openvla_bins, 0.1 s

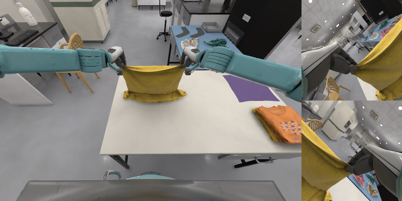R 162 -183 566, -10 22 97, -20 -96 20, 0, tips 16 37 125, 21 51 126, 9 51 126. L -139 -182 564, 9 22 97, -21 96 -20, 0, tips 15 -38 126, 22 -52 126, 2 -49 125. Base. Head 0 52. Camera 1448, 0 -62 -79

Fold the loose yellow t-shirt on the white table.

128 115 124 133 128 130 0 128 128 128 128 128 128 128 128 128 128 115 124 134 128 126 0 128 128 128 128 128 128 128 128 128 128 128 128 128 128
